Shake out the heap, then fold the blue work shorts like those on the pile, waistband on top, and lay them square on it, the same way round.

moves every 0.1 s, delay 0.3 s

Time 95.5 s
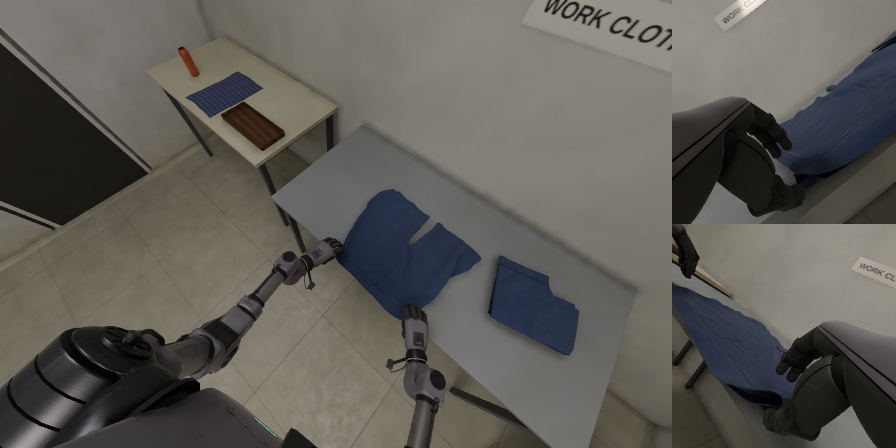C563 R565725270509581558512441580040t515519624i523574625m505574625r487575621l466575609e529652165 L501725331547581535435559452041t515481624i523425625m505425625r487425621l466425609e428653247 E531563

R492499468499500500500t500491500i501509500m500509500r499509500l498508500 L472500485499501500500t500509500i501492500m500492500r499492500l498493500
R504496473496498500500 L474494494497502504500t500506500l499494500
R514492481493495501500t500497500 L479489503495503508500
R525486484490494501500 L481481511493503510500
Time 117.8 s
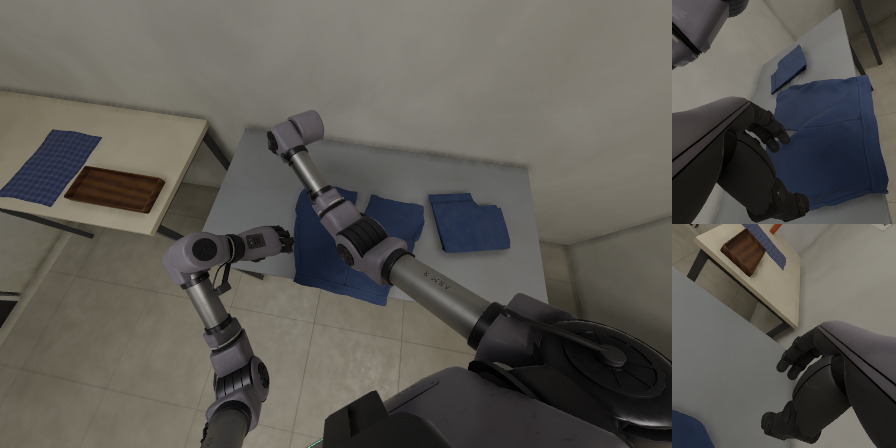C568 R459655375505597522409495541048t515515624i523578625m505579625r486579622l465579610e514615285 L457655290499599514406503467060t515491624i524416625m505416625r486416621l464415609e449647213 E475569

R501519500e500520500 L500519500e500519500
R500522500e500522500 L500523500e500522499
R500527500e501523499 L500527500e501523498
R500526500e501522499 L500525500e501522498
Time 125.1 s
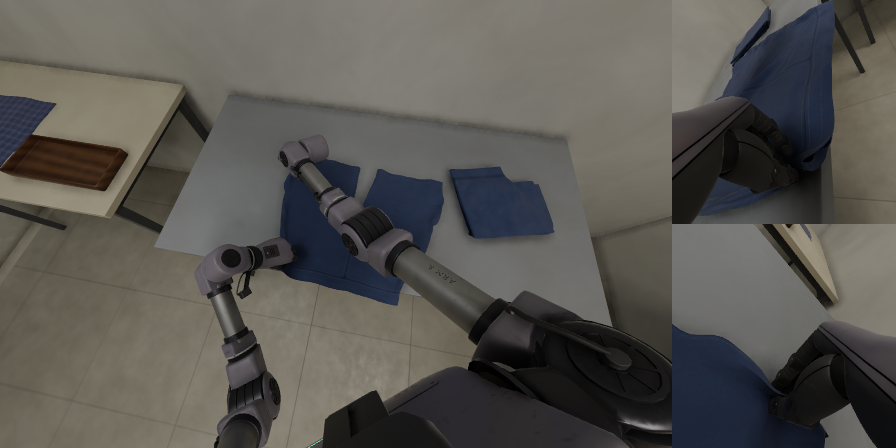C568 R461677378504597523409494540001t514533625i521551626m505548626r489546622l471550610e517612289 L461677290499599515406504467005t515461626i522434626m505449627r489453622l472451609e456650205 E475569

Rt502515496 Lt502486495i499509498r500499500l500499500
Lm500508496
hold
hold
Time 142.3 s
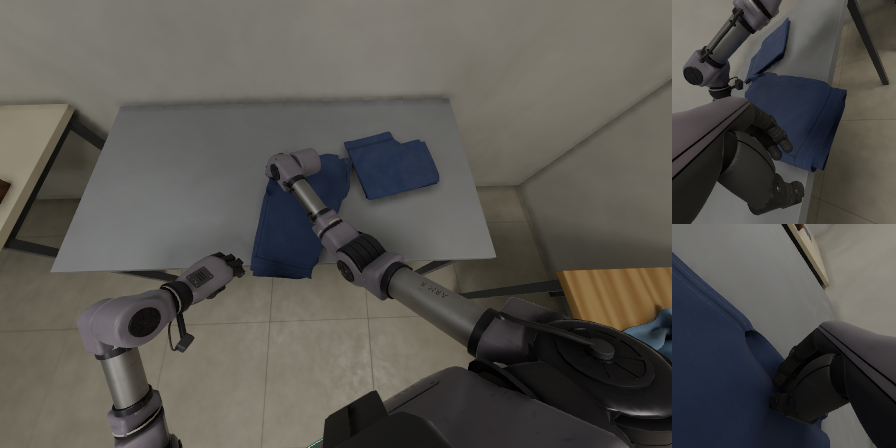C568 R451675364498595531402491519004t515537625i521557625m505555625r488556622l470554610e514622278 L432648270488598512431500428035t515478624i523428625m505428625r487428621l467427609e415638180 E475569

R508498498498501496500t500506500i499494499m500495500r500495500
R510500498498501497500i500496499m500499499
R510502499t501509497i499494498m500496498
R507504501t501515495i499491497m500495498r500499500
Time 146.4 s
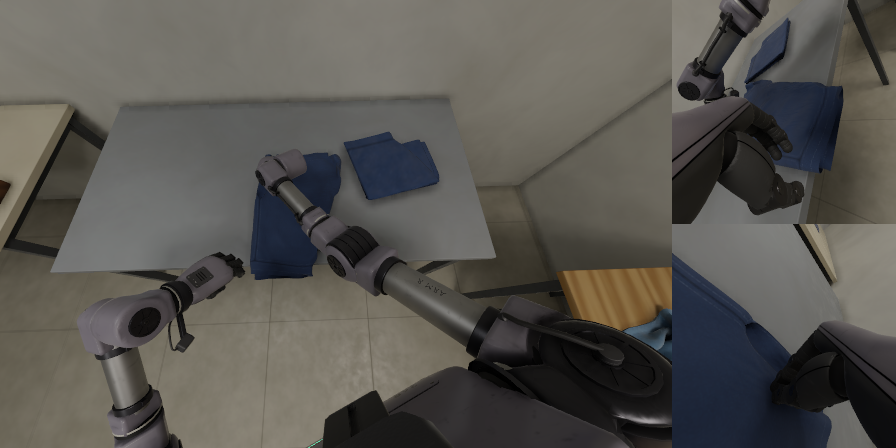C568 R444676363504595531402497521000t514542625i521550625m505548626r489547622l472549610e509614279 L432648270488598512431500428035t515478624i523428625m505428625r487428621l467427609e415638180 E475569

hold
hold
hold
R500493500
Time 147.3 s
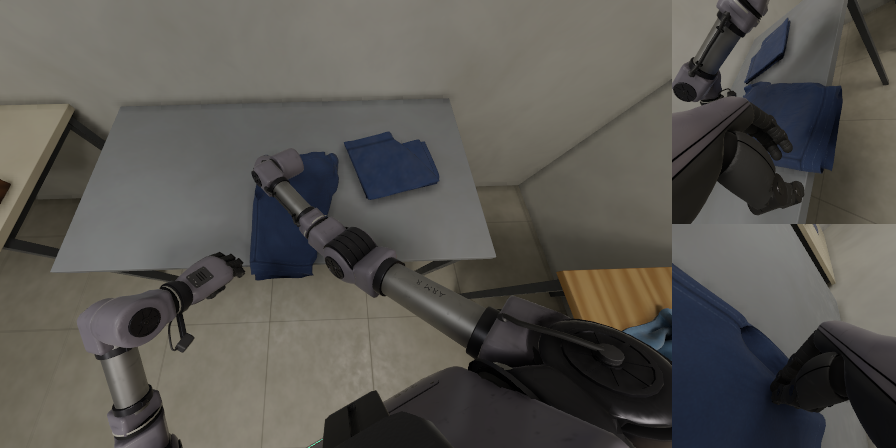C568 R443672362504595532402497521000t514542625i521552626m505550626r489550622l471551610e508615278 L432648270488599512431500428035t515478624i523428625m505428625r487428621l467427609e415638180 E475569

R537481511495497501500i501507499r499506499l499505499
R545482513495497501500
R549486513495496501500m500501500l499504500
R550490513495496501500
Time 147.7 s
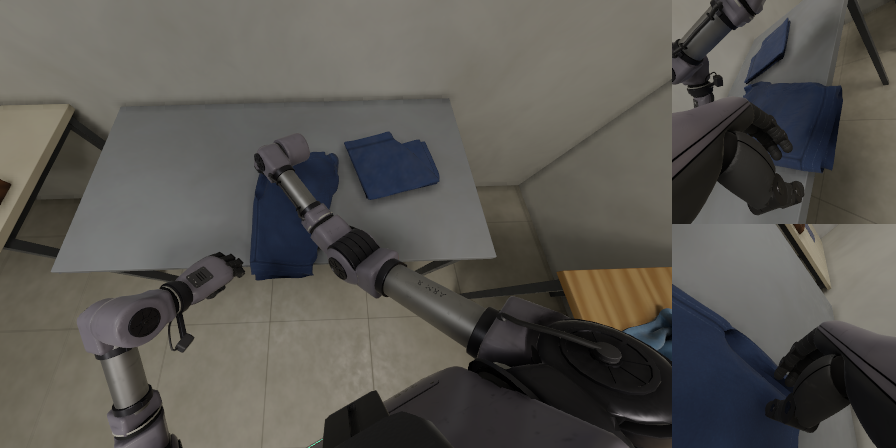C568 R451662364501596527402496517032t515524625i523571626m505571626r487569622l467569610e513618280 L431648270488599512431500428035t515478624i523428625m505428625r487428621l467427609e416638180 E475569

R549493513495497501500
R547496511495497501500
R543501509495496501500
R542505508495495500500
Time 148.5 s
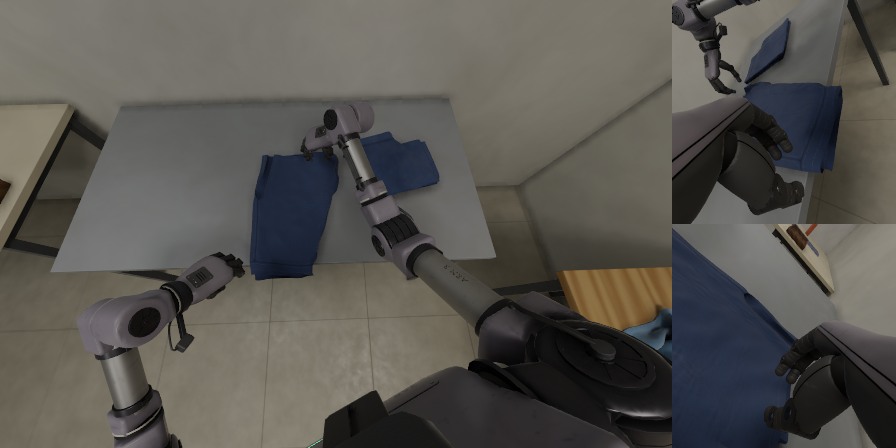C568 R490657373496599514400495506036t515521624i523573626m505572625r487573621l466573609e540624293 L432648270488599512431500428035t515478624i523428625m505428625r487428621l467427609e415638180 E475569

R510504501
R503502500499500500500
hold
hold
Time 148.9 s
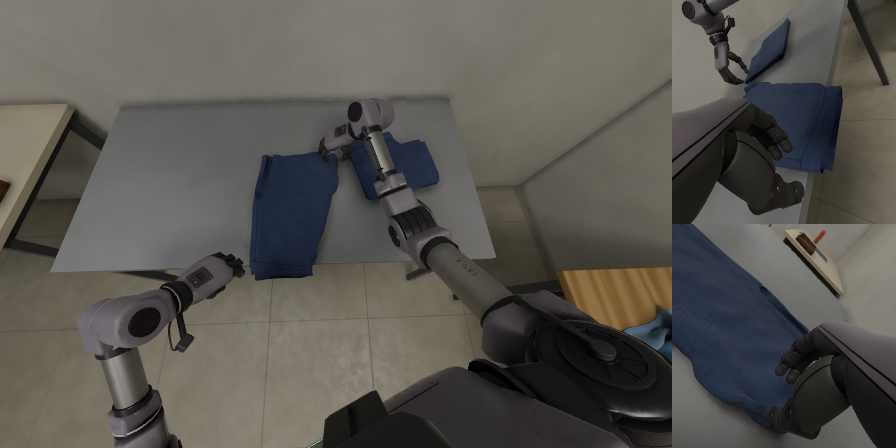C568 R501660375495599509400495500036t515521624i523573626m505572625r487573621l466573609e546623296 L432648270488599512431500428035t515478624i523428625m505428625r487428621l467427609e415638180 E475569

hold
hold
B502497497
B508487489
B514476480
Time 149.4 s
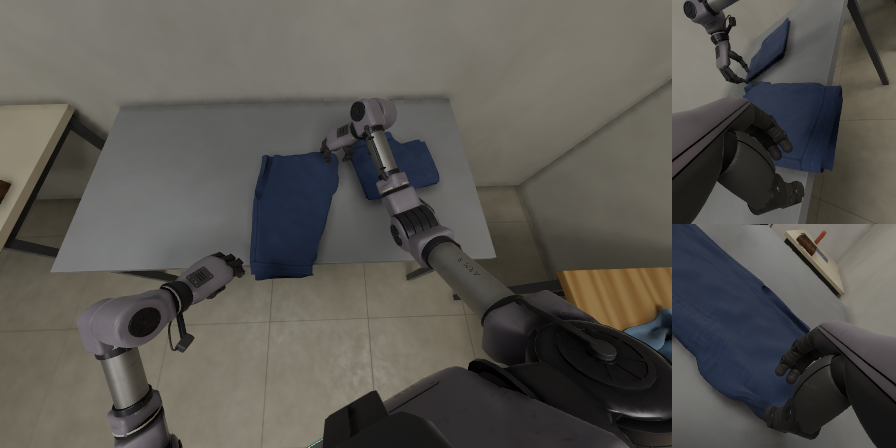C568 R501661374495600509400495501036t515521624i523573626m505572625r487573621l466573609e546623296 L432648270488598512431500428035t515478624i523428625m505428625r487428621l467427609e415638180 E475569

B515473477
B511481484
hold
hold
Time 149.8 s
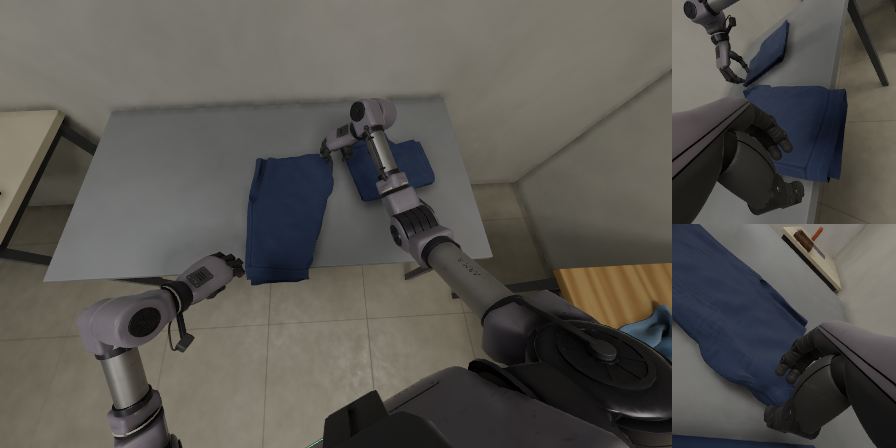C568 R501661374495599509400495501036t515521624i523573626m505572625r487573621l466573609e548623297 L431648270488598512431500428035t515478624i523428625m505428625r487428621l467427609e416638183 E475569

hold
hold
hold
hold
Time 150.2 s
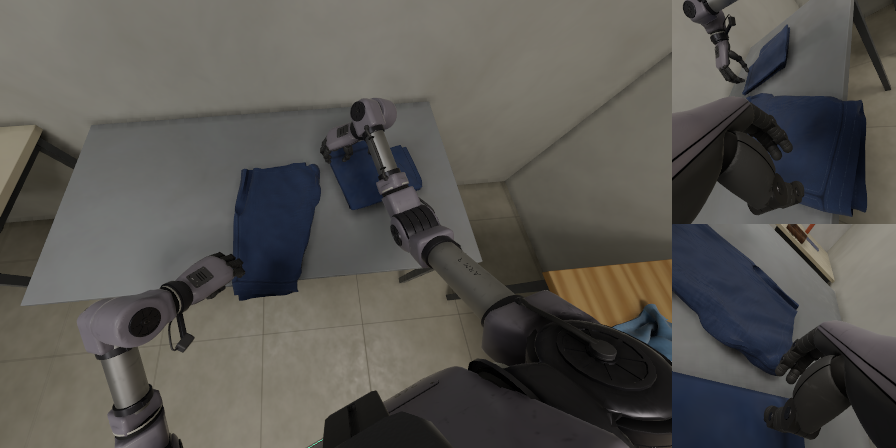C569 R501661374495600508400495501036t515521624i523573626m505572625r487573621l466573609e546623296 L431648270487598512431500428035t515478624i523428625m505428625r487428621l467427609e416638181 E475569

hold
R497501499t500499500i500501500m500501500r500501500l500501500 L508502502500503500500t500501500m500499500
R493503498500499500500 L517505505501508500500
R489505496 L526508508502512500500
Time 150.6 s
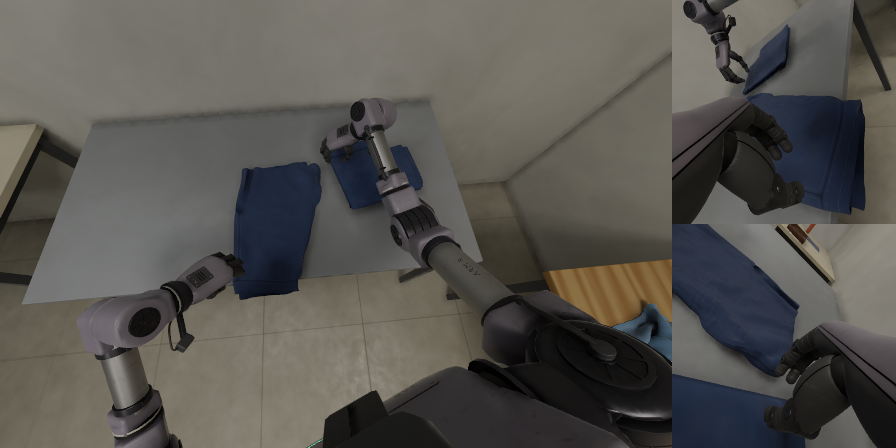C568 R501661374495600509400495501036t515521624i523573626m505572625r487573621l466573609e546623296 L431648270488598512431500428035t515478624i523428625m505428625r487428621l467427609e416638180 E475569

R486506494500499500500 L532511509502514500500
R486506494500498500500 L535513509502515500500
R485506494 L536515509502515499500
R485506494500499500500 L536516509501515499500
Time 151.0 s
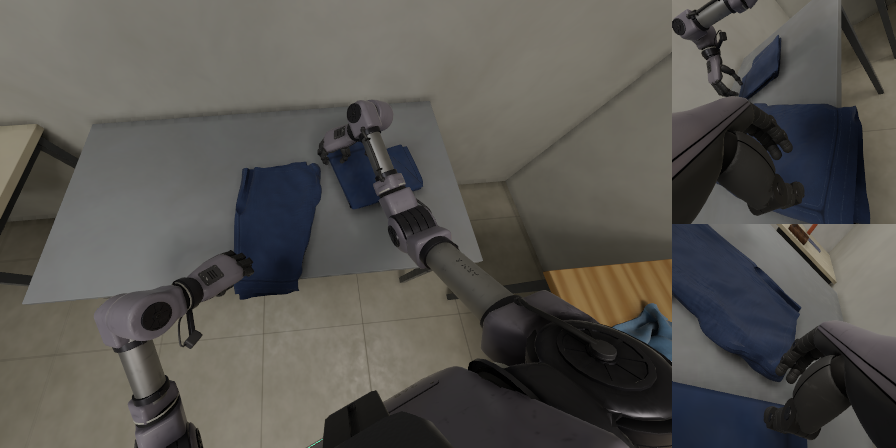C568 R497662373495600508400495500037t515521624i523573626m505573625r487574621l466574609e543623295 L440651273489598515422501437036t515479624i523428625m505428625r487428621l467427609e428645187 E475569

R484507493500498500500 L536518509499515499500
R485506494 L537520509496514498500
R485505495500499500500 L536522510494513497500
R488504496500499500500 L529518508495510498500
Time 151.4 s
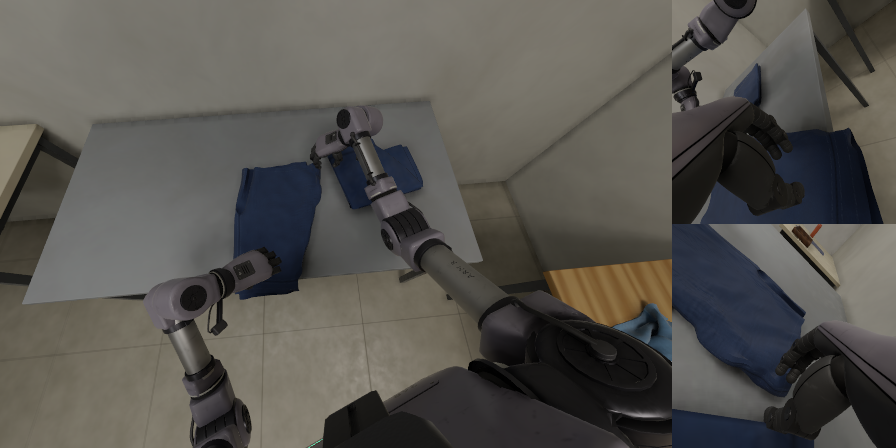C568 R491665370495600508400495497038t515521624i523573626m505573625r487574621l466574609e539623293 L456657277494598519410503457036t515479624i523428625m505428625r487428621l467427609e449651195 E475569

R491504497 L521513505496507498500
R494502497500499501500 L512508502
L503502501499501500500
L500500500
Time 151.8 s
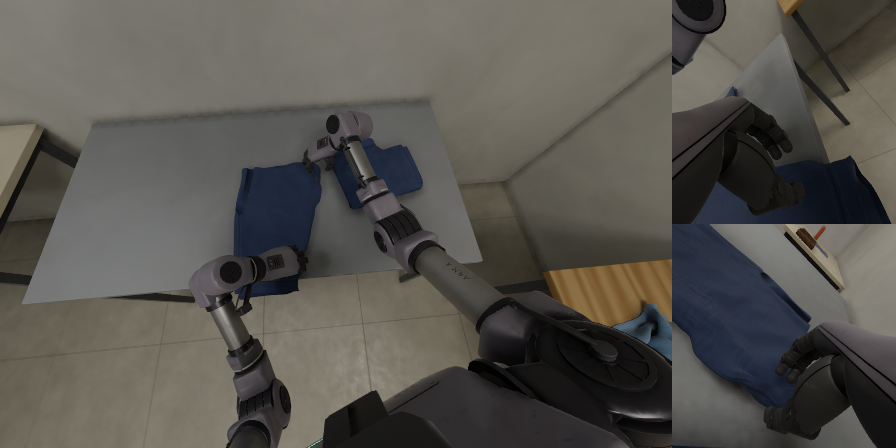C568 R485667368495600508400495495038t515521624i523573626m505573625r487574621l466574609e535622292 L470666280500599513404503473036t515479624i523428625m505427625r487428621l467427609e465651203 E475569

hold
R501501501 L500501500
R501506501 L500506500
R500512501 L501512500
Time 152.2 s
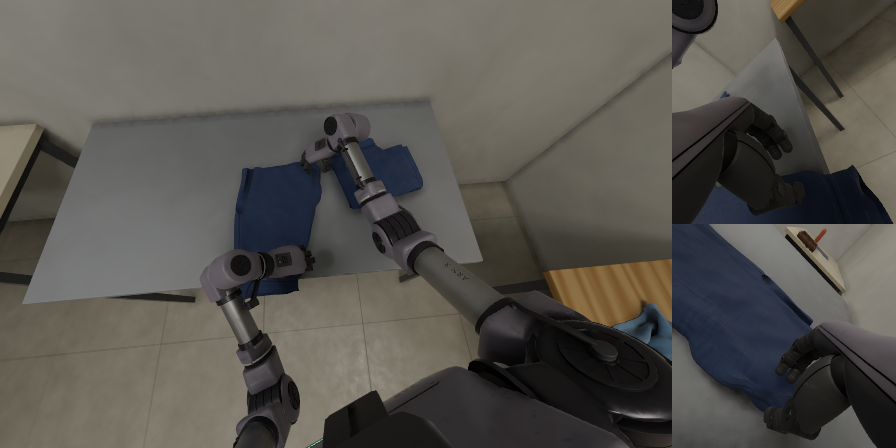C568 R484667368494599508400494494038t515521624i523573626m505573625r487574621l466574609e535622292 L472667280500599511403503475036t515479624i523428625m505427625r487428621l467427609e467651203 E475569

R500516500 L501516500
R501516500 L501516500
R501515501 L501515501
R501513501 L502513501
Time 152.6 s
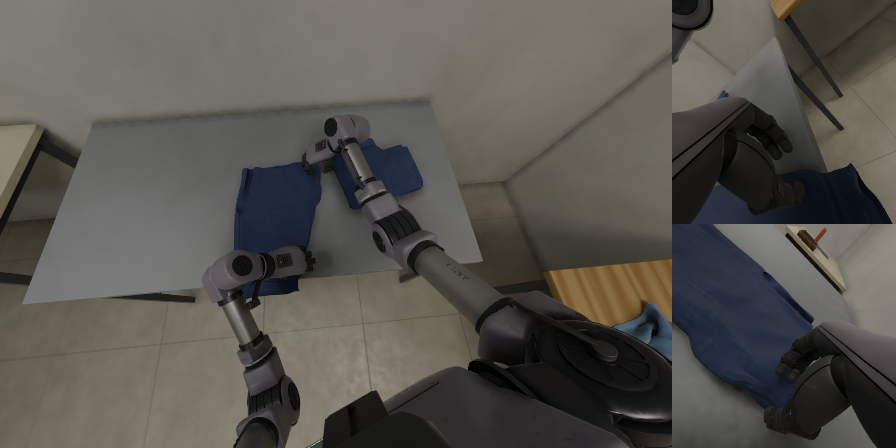C568 R484671368494600508400494494038t515521624i523573626m505573625r487574621l466574609e535622293 L472671280501599511403503475036t515479624i523428625m505427625r487428621l467427609e467651202 E475569

R501509500 L501509500
R500503500
Lt500499500
hold
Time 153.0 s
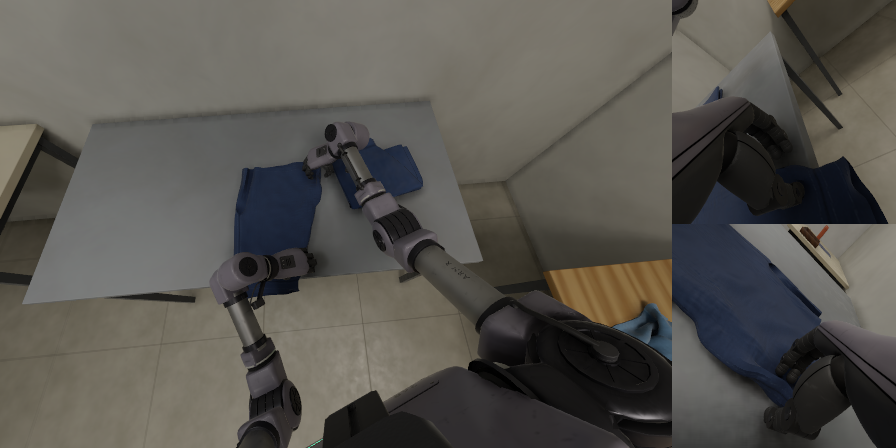C568 R485677368494600508400494495038t515521624i523574626m505573625r487574621l466574609e535621293 L473677281501599511403503475037t515479624i523428625m505427625r487428621l467427609e468651200 E475569

Ri500499500 Lt500500501i500499500
Rt500503500i500495500m500496500r500497500l501497500 Lt500497500i500503500m500503500r500503500l501504500
Rt500504500i499494500m500495500r500496500l501496500 Lt500496500i500504500m500505500r500505500l501505500
Ri499494500m500495500r500496500l501496500 L501502500t500495500l501505500
Rt500504500i499493500m500495500r500496500l501495500 Li500504500m500505500r500505500l501505500
Rt500504500i499493499m500495500r500496500l501495500 Lt500496500i500504500m500505500r500505500l501505500
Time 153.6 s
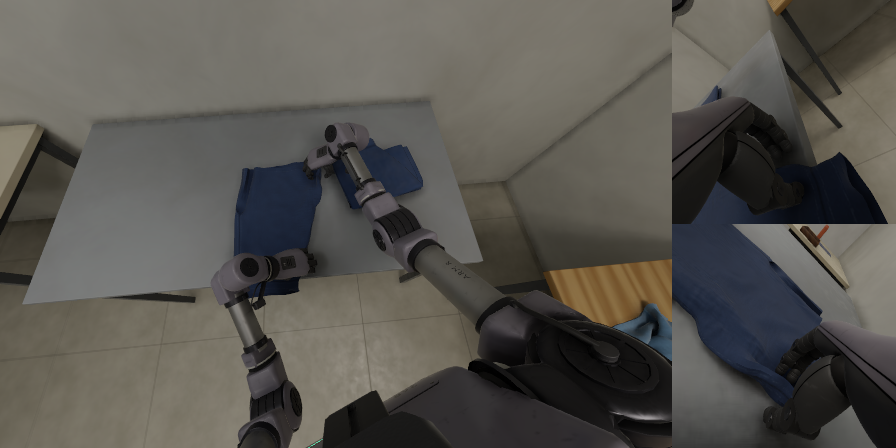C568 R485677369494599508400494495035t515521624i523572626m505571625r487573621l467573609e535621293 L473677281500599511403503475034t515478624i523429625m505429625r487429621l467429609e468651200 E475569

Ri499493499m500495500r500496500l501495500 Lt501495500
Rt500504500i499493499m500495500r500496500l501495500 Li500504500m500505500r500505500l501504500
Rt500504500m500495500r500496500l501494500 Lt501495500i500504500m500505500r500505500l501504500
Rt500504500i500495500m500495500r500496500l501495500 Lt501494500m500505500l501504500
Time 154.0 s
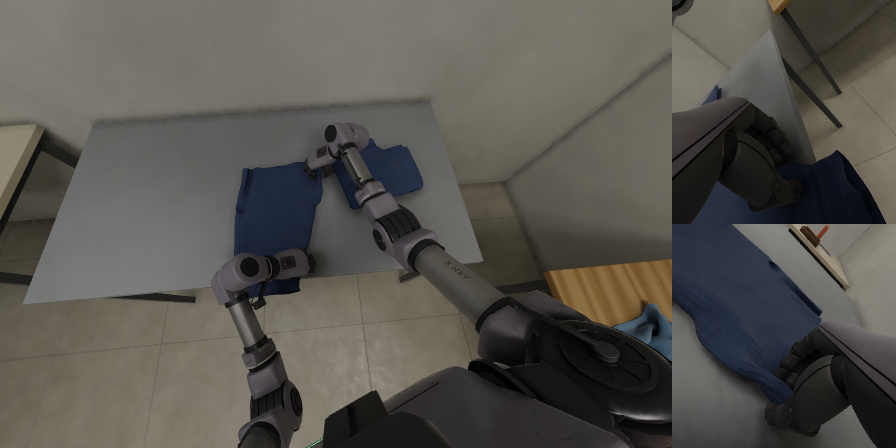C568 R485677369494599508400494495024t515525624i522564626m505565625r487567621l468567610e535621293 L473677281500599511403503475025t514475624i522434625m505435625r488435621l468436609e468651200 E475569

Rt500505500i500495500m500494500r500496500l501494500 Li500504500m500505500r500505500l501504500
Rt500505500m500494500r500496500l501494500 Lt501494500i500504500m500505500r500505500l501504500
Rt500505500i499495500m500494500r500496500l501494500 Lt501494500i500504500m500505500r500505500l501504500
Rt500505500i499494500m500494499r500496500l501494500 Lt500493500i500504500m500505500r500505500l501505500
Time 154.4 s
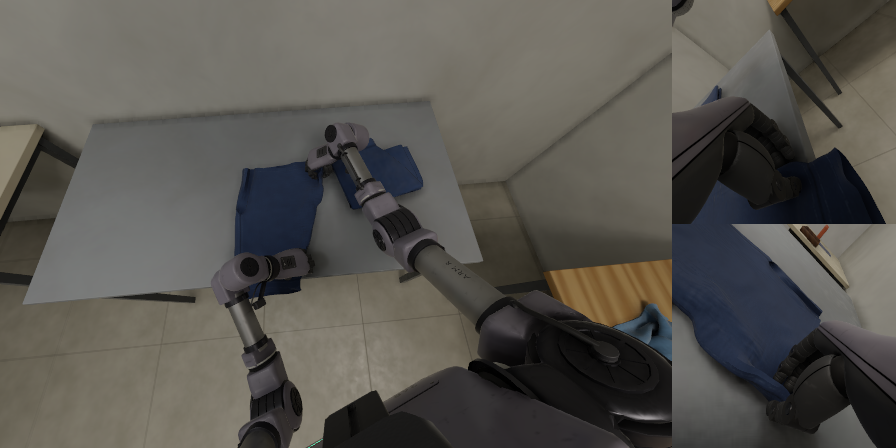C568 R485677369494599508400494495016t515528624i521559625m505559626r488563621l469560610e535621293 L473677281500599511403503475017t514471625i522439625m505441625r488440622l469440609e468651200 E475569

Rt500506500m500494499r500496500l501494500 Lt500492499i500504500m500505500r500505500l501505500
Rt500506500i499493499m500494500r500496500l501494500 Lt501492499i500505500m500505500r500505500l501505500
Rt500507500i499493498m500494500r500496500 Lt501492499i500505500m500505500r500506500l501505500
Rt500508499m500495499r500496500 Lt501495500i500505500m500505500l501504500
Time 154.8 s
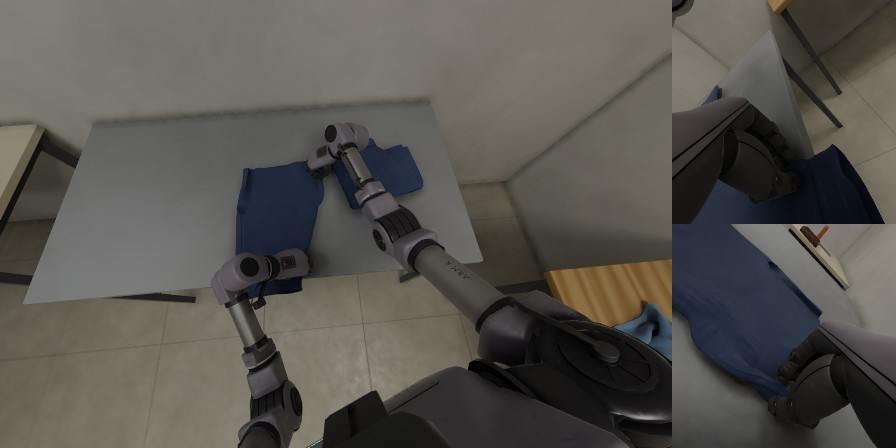C568 R484677369494599508400494495005t515533625i521554626m505553626r488558621l471553610e535621293 L473677281500599511403503475007t514467625i521443625m505446626r489446622l470445609e468651200 E475569

Rt501509498m500496498r501494500 Lt501498499i499506499
Rt502521493i499489496m500493496r501493500 Li499507499
Rt504531487i499484493m500489495 Lt502488497m500505498
Rt505535483i498481491m500488494 Lt503477493i499510496m500507496
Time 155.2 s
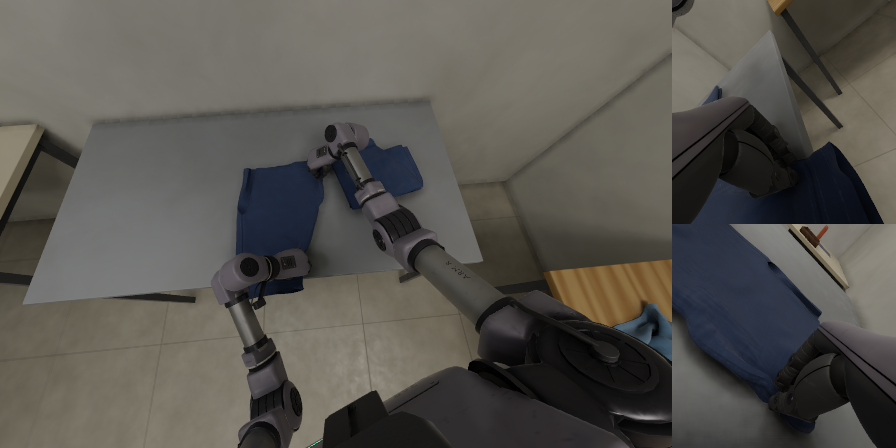C568 R485677369494599508400494495000t514535626i521550626m505550627r489553621l472548610e535621293 L473677281500599511403503475002t514464626i521446626m505450627r489452622l472451609e468651200 E475569

Rt505536483 Lt504466486i499514493m500510494
Ri499482491 Lt505463483i499517492m500512493
Rm500488493 Lt505463483
hold
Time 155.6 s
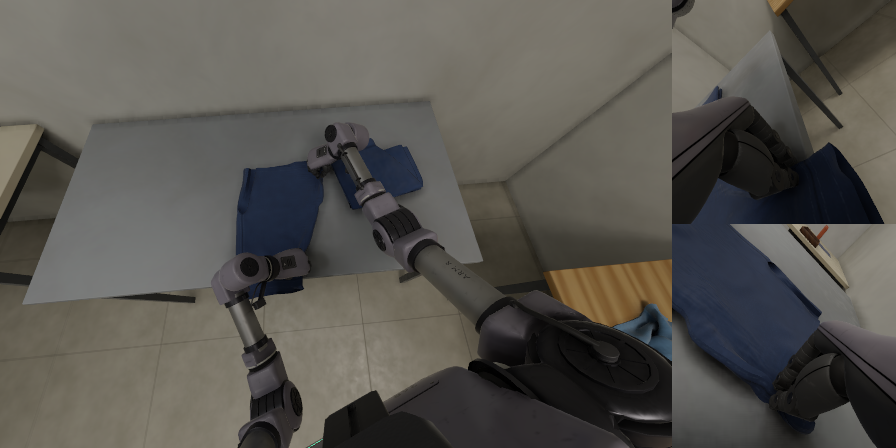C568 R485677369494599508400494495000t514536625i521549625m505549627r489547621l472548610e535621293 L473677281500599511403503475000t514464625i521450625m505450627r489452622l472452609e468651200 E475569

hold
R500498498 L499498499
R498492498 L498493499
R495487498500500502500 L496488499501499500500
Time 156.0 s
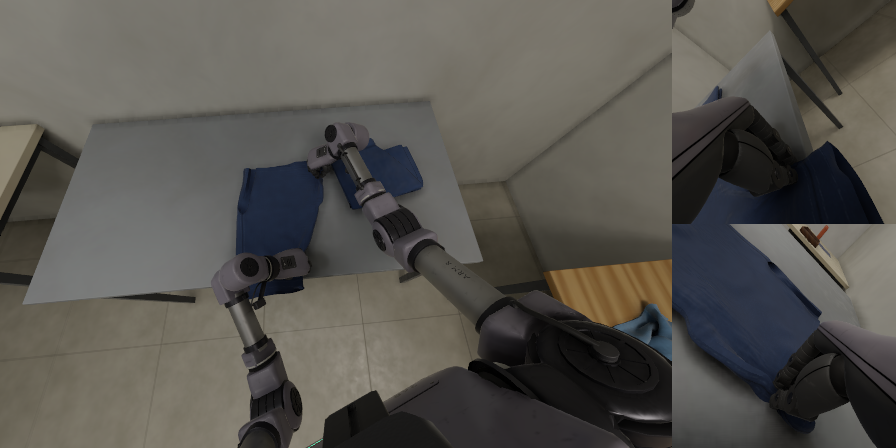C568 R485677369494599508400494495000t514536625i521550625m505550627r489547621l472548610e535621293 L473677281500599511403503475000t514462625i521448626m505449627r489452622l472452609e468651200 E475569

R493483499500500504500 L494486499502498501500
R491483499500500505500 L493486498503498501500
R489483499500500505500 L492486498504498501500
R487484498499500506500 L489487498504497501500
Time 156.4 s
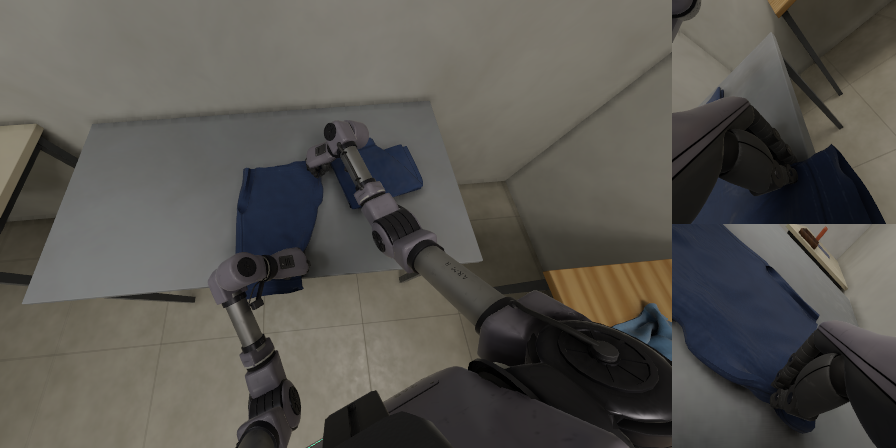C568 R483673368492599508400492495000t514537625i521550625m505550627r489547621l472548610e535622292 L472673281500599512404503474000t514462625i521448626m505448627r489452622l472452609e466651201 E475569

R486486498499500506500 L488489497504497501500
R487489498500500505500 L488491497504497501500
R488492498500500504500 L491493498
R493496499500500503500 L495496499501499500500
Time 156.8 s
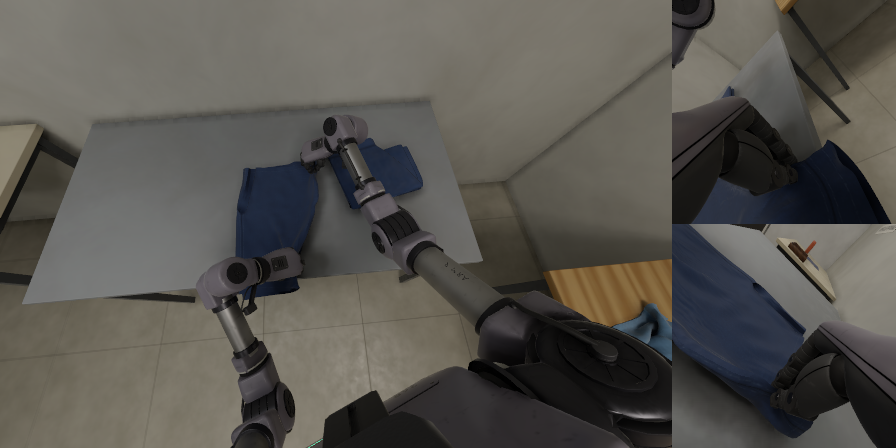C568 R478665367484598508401484495000t514538625i521550625m505550627r489547621l472548610e534622292 L467667280498598518404503471000t514462625i521448626m505448627r489452622l472452609e462652198 E475569

hold
hold
hold
hold
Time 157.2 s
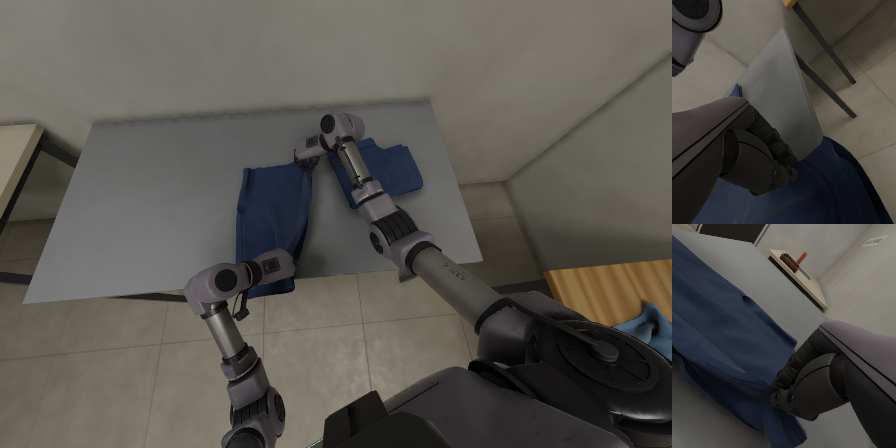C568 R474662367479597508402479495000t514538625i521550625m505549627r489547621l472548610e534622292 L464665279497598521405504468000t514462625i521448626m505448627r489452622l472452609e459652197 E475569

hold
R496496500500500501500 L497497499
R492491499500500503500 L494494499501499501500
R486486498500500504500 L490491499502498501500
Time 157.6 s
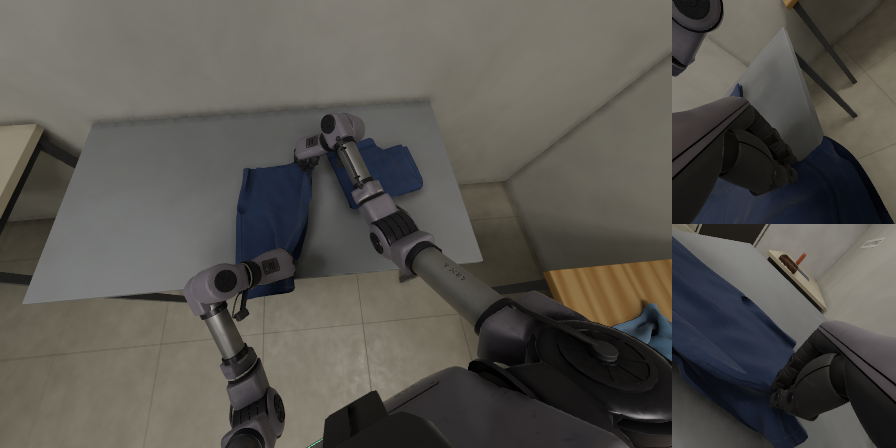C568 R474663367479597508402479495000t514538625i521550625m505549627r489547621l472548610e534622292 L464665279497598521405504468000t514462625i521448626m505448627r489452622l472452609e459652197 E475569

R483484497500500505500 L488488498502497500500
R478479497500500507500 L485485497502496500500
R475476497499500508500 L483483498503496500500
R474476497499500508500 L482483498503496500500
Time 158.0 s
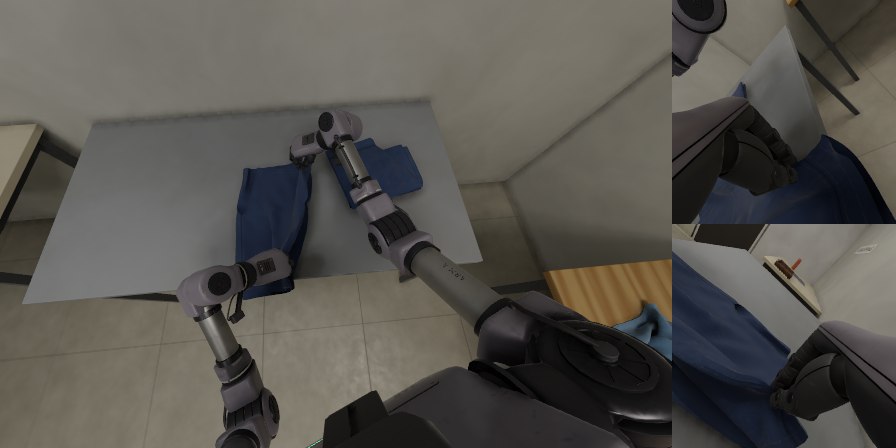C568 R468657366473596508404474495000t514538625i521550625m505549627r489547621l472548610e532621292 L461661279496597522406504466000t514462625i521448626m505448627r489452622l472452609e453651196 E475569

R474476496500500508500 L481483497503496500500
R473477496500500508500 L481484496503496500500
R473478496500499508500 L481485497502496499500
R473477496500499508500 L480485497502496500500
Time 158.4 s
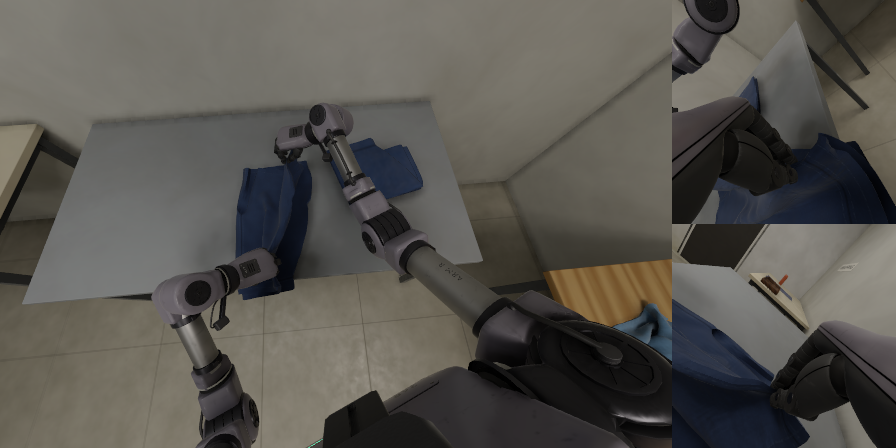C568 R457646365462592507407463495000t515538625i521550625m505549627r489547621l472548610e528619292 L453654278494596526408505460000t514462625i521448626m505448627r489452622l472452609e442650193 E475569

R473477497500500508500 L480485497503496500500
R471478496499500509500 L480485497503496500500
R471478496500500509500 L480486496502496500500
R472479496500500509500 L480487497
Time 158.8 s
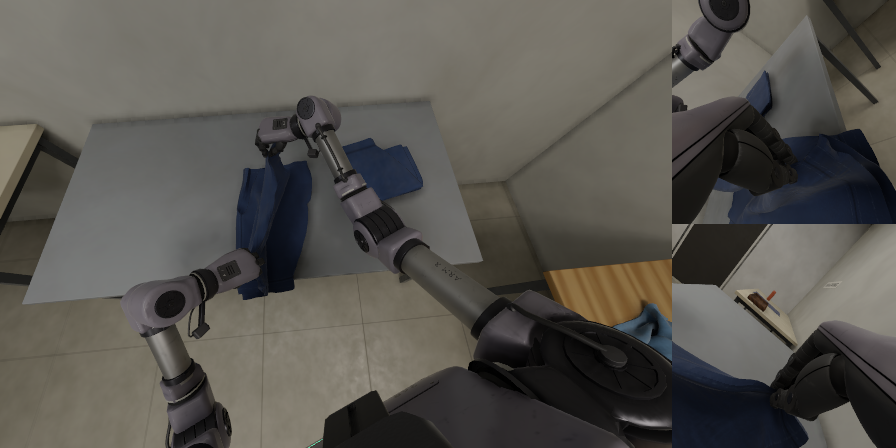C568 R445636363452587507412452494000t515538625i521549625m505549626r489547621l472548610e523615292 L444647277493595530411507455000t514462625i521448626m505448628r489452622l472452609e429646190 E475569

R472479496500500509500 L479487497501498501500
R472480496500500510500 L478487497502498501500
R471480496500499510500 L479487497
R470481495500499510500 L478488496501499500500
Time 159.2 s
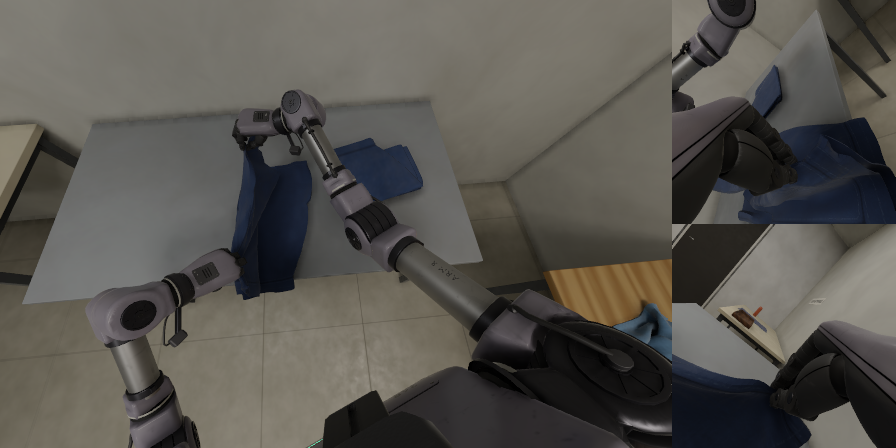C568 R432627361441580506420441494000t515538625i521549625m505549626r489547621l472548610e518610292 L435641275491595531413508451000t514462625i521448626m505448628r489452622l472452609e416639186 E475569

R471481496500500510500 L478489497501498501500
R475484496500500508500 L481491497
R479486497500500507500 L484492498501499501500
R483489498500500506500 L487494499501499500500
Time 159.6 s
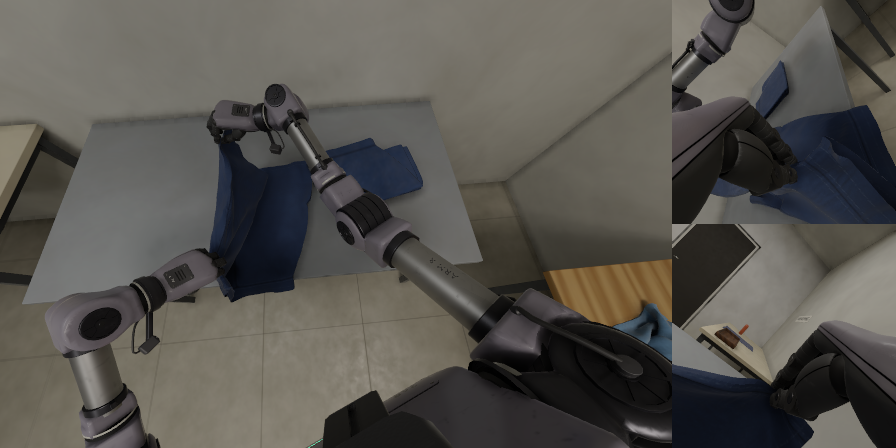C568 R418618359429571506429430494000t515537625i521549625m505549626r489547621l472548610e513602293 L426635274490594533414508450000t514462625i521448626m505448628r489452622l472452609e406631181 E475569

R487493498500500504500 L491496498
R493496499500500502500 L495498499
L499499500
hold
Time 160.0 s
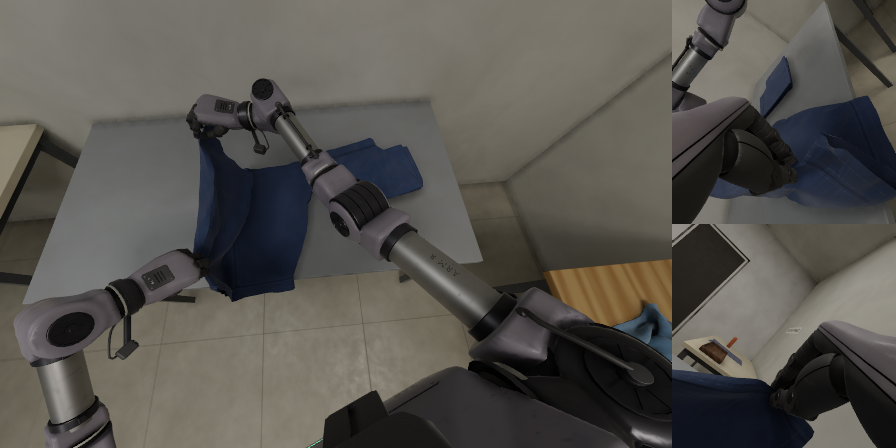C568 R410613358424564506435424493000t515537625i521549625m505549626r489547621l472548610e511594295 L420633273489594533415508449000t514462625i521448626m505448628r489453622l472452609e401626179 E475569

hold
hold
hold
hold
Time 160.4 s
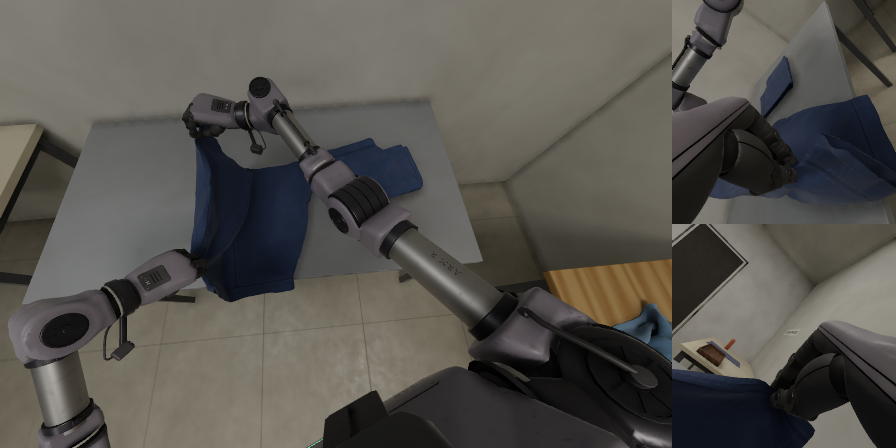C568 R410613358423564506436424494000t515537625i521549625m505549626r489547621l472548610e510593296 L420633273489594533415508449000t514462625i521448626m505448628r489453622l472452609e400626179 E475569

hold
hold
hold
hold
hold
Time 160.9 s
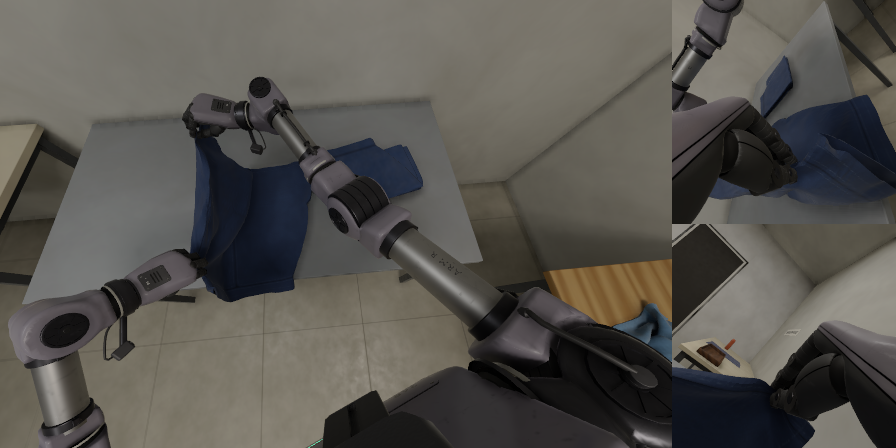C568 R410613358423564506436424494000t515537625i521549625m505549626r489547621l472548610e510593296 L420633273489594533415508449000t514462625i521448626m505448628r489453622l472452609e401626179 E475569

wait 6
R497499499500501501500 L497500500500499500500
R493498497500502502500 L494500499
R489497496499503503500 L491501498
R488497496499504504500 L489501498500499501500
R487496495499504504500 L489501499
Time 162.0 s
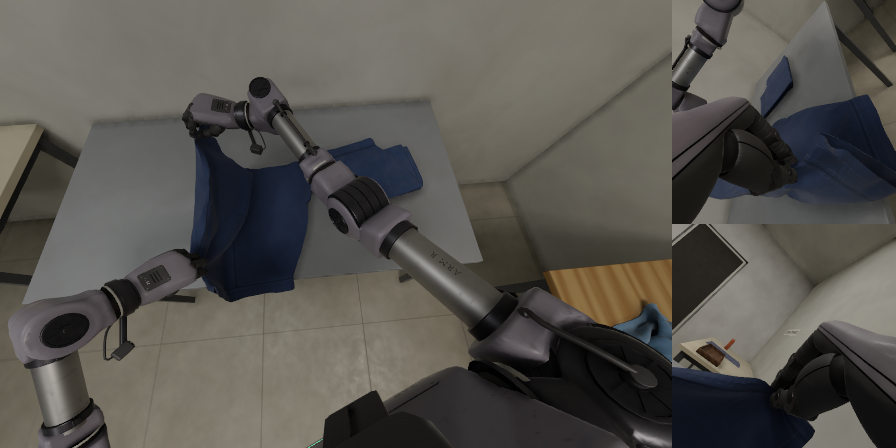C568 R409612358423563507436423494000t515537625i521549625m505549626r489547621l472548610e510594295 L419633273489594533415509448000t514462625i521448626m505448628r489453622l472452609e400625178 E475569

R487496495499504504500 L489501499500499500500
R487496495500505504500 L489501498500499500500
R487497495500504504500 L490501498500498500500
R489497495499503504500 L491501498
